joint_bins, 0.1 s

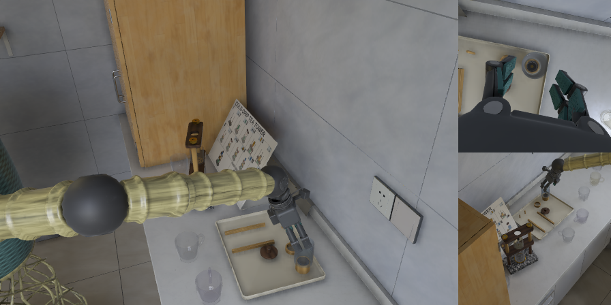R joints 119 38 40 79 105 50 41, 958 -386 935, 35 -6 -93, -16 -99 0, 75. Torso joints 594. Camera 519 -1140 1775, 25 81 -53, 94 -33 -4

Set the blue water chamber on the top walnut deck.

125 126 128 125 127 126 129 172 128
